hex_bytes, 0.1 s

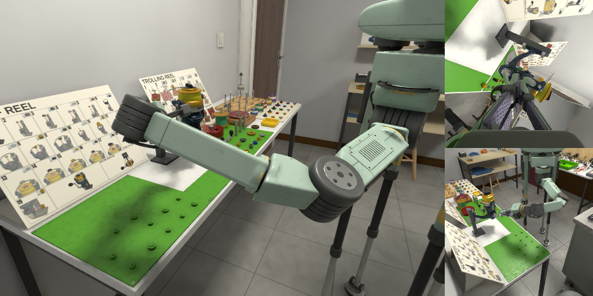R -145 234 673, 3 38 92, -40 -84 36, 0. Base. Camera 431, 0 41 91, 100 -1 0

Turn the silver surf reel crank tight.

7756CF84C800800800FF4800800800
